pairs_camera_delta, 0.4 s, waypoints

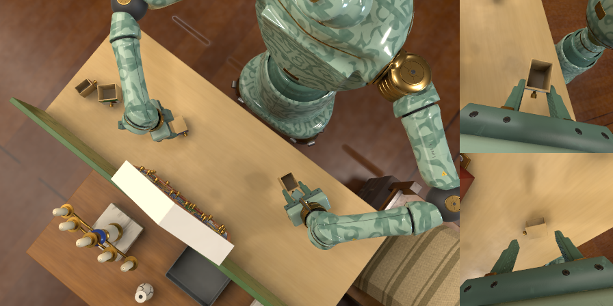R -187 -89 1249, 20 2 98, -38 -92 10, 68. L 185 108 1197, -25 -41 88, 88 -47 4, 41. Base. Camera 1335, 0 -10 -100

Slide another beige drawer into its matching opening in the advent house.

R: position x=+0 y=+2 z=+11 rotation rx=+7.1 ry=+17.3 rz=-1.7 | L: position x=-81 y=-25 z=+4 rotation rx=-0.2 ry=-4.2 rz=-39.2 grip=-10 | base forward=+0 left=+0 turn_left=+0.0
